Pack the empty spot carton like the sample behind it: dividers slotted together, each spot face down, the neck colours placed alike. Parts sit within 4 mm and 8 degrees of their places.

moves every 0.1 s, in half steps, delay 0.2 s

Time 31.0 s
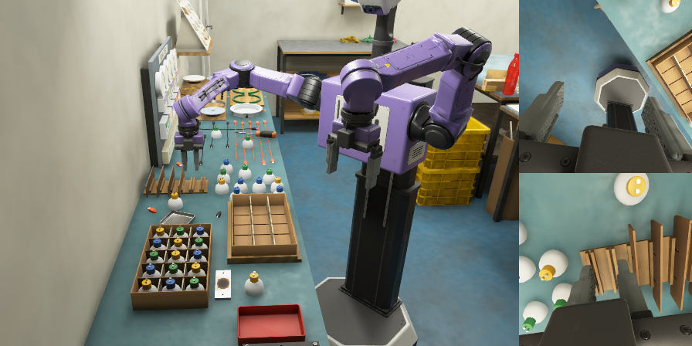C527 R441668601500600500400500494029e485601670 L553612471500600500430500571094e624550516

R460500545
hold
hold
hold
hold
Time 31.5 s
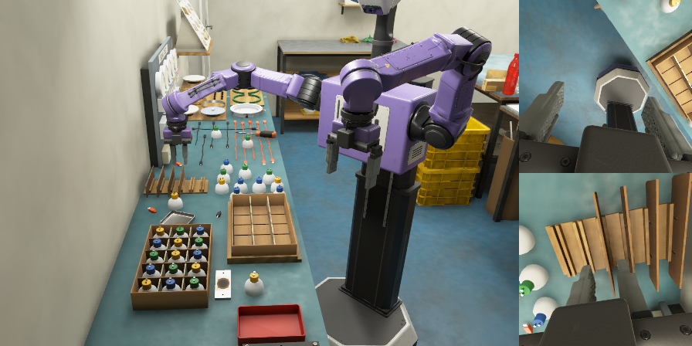C527 R431669612500600500400500494029e487603674 L553612471500600500430500571094e624550516

R500500500
hold
hold
hold
hold
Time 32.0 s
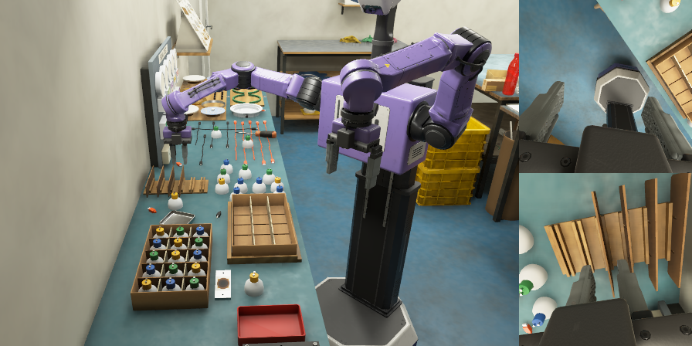C527 R431669613500600500400500495029e487603674 L553612471500600500430500571094e624550516

hold
hold
R500520500
R500544500
R501568501500498500500e495516494
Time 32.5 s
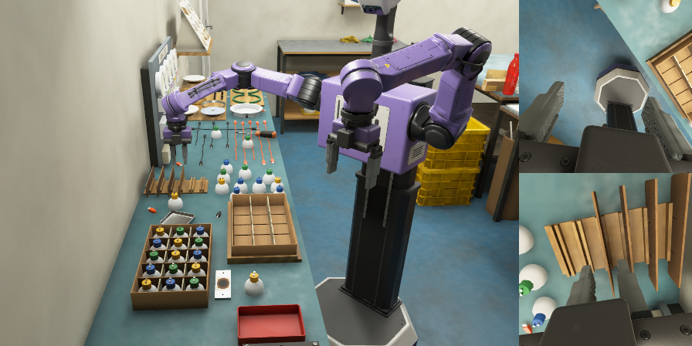C527 R431669613500600500400500495029e487603674 L553612471500600500430500571094e624550516

R500582503e493522493
R500578503e493516490
R499566501e495512491
R500540500
R501520499
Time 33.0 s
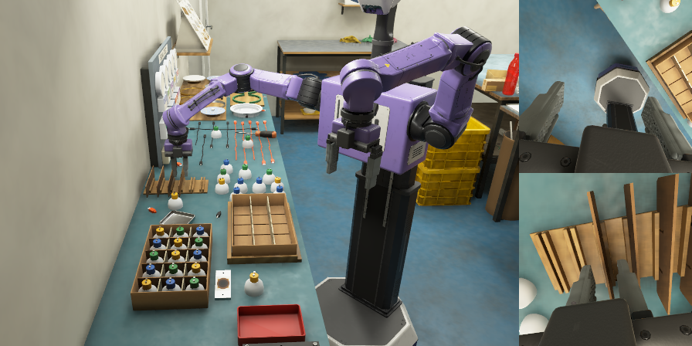C527 R431682613501600500400501494029e486606673 L553612471500600500430500571094e624549516

hold
hold
hold
R500500500500500500471
hold
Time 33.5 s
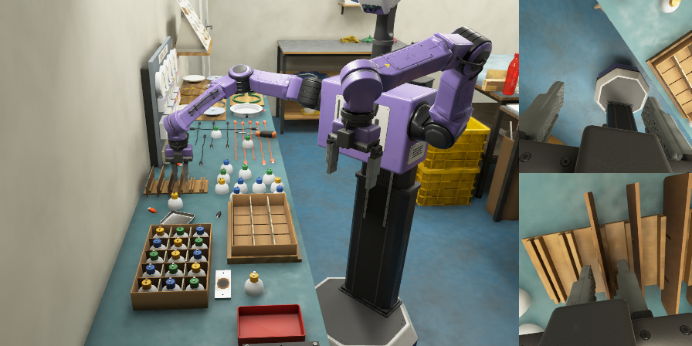C527 R431686613500600500400500494029e485607672 L553612471500600500430500571094e624549516

hold
hold
R500496500
R500476500
R500450500
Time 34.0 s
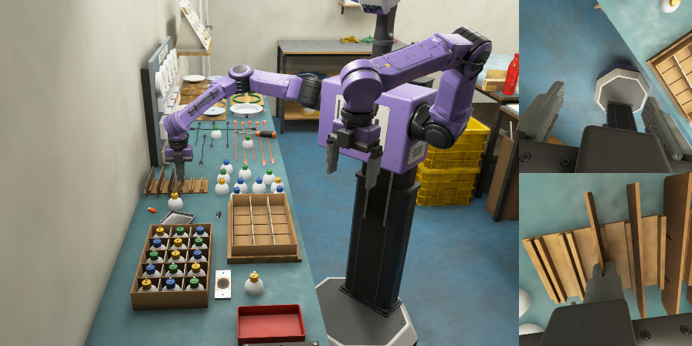C527 R431686613500600500400500494002e485607672 L553612471500600500430500571094e624549515

R503416497
R510396493500498500500
R528408483500486500500
R545436469500472500500
R561466457500460500500
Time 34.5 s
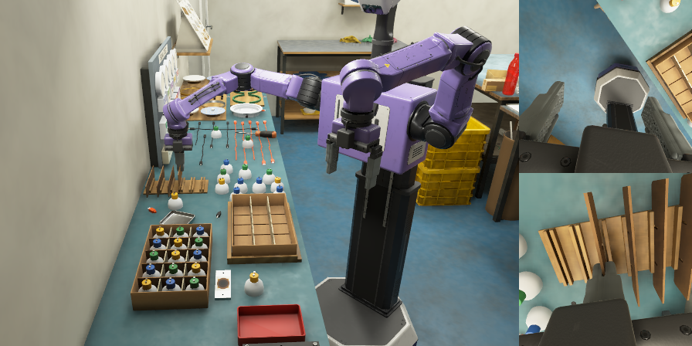C527 R432673612500600500400500493002e486605674 L553612471500600500430500571094e624549515

R570484449500454500500
R576494446500452500500
R579498444500452500500
R580500445500452500500
R580500445501452499500
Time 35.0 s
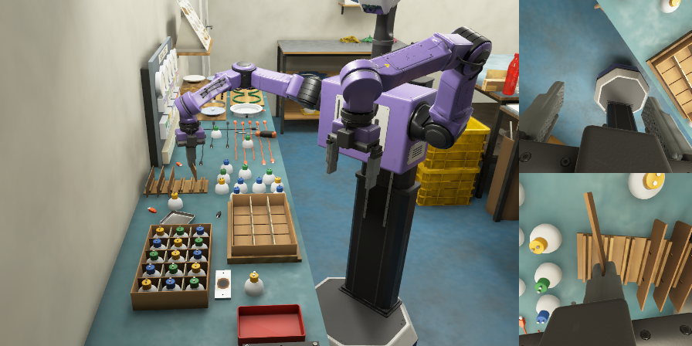C527 R444667603499600500406499466002e487603675 L553612471500600500430500571094e624549516

R580500445501450499500
R579500444500450497500
R580500442499452499500e488492473
R579500444499452499500
R580500445500452500500
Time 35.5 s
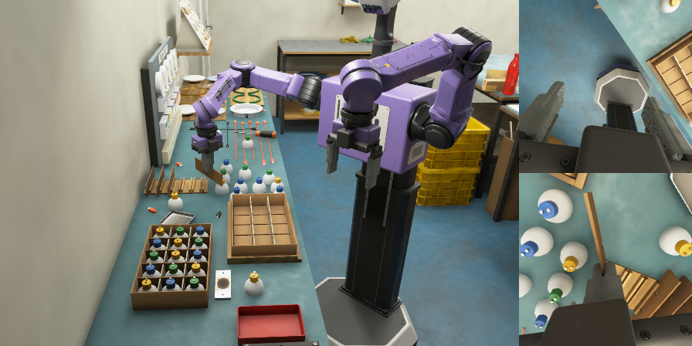C527 R460667592500600500423500436002e486601671 L553612471500600500430500571094e624549516

R580500445500452500500
R580502445500452500500
R579500444499450499500
R579500444499450499500e487486447
R579500444499450499500e487488441
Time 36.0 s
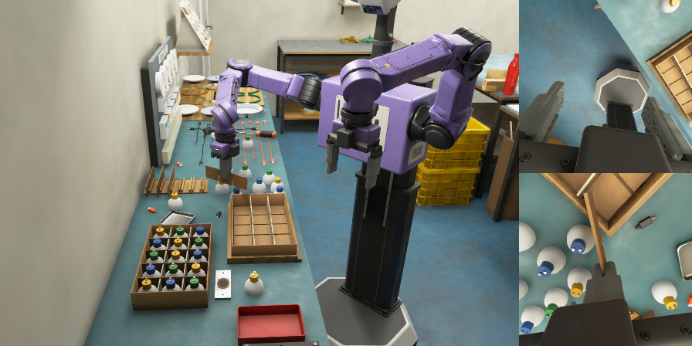C527 R475667582499600501446500416002e483598664 L553612471500600500430500571094e624549516

R580504445500452500500e488488437
R577508445500452500500e490490433
R576514446500452500500e491494432
R573520449499454499500
R563522456499460499500
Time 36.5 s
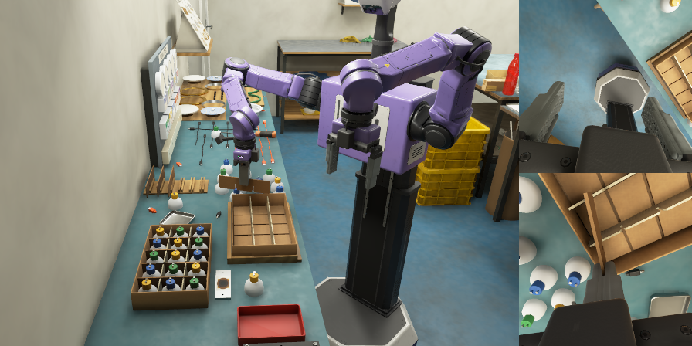C527 R490668570499600500478500403002e480595651 L553612471500600500430500571094e624549516

R550520465499468499500
R532514479499480499500
hold
hold
hold
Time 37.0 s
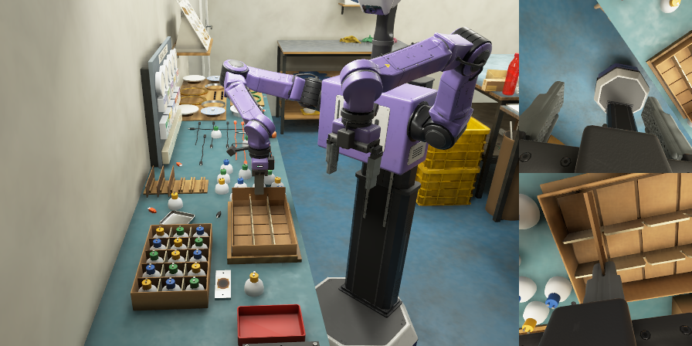C527 R503672562500600500505500400002e479595640 L553612471500600500430500571094e624550516

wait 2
R500514500
R500530500
R501546501
R501554501e495528491
R501558501e495532488
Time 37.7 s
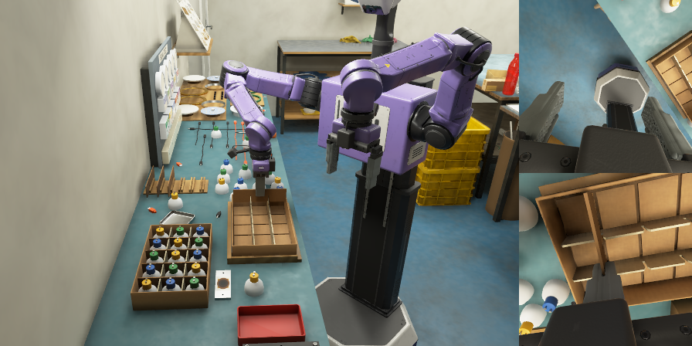C527 R503673561500600500506500400002e479596639 L553612471500600500430500571094e624550516

R500558500
R500548500
R500536500
R500522500
hold
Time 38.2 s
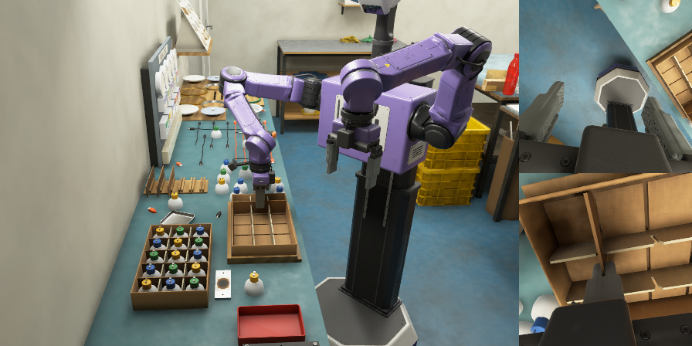C527 R503685561500600500506500400002e478601636 L553612471500600500430500571094e624549516

hold
hold
hold
hold
hold
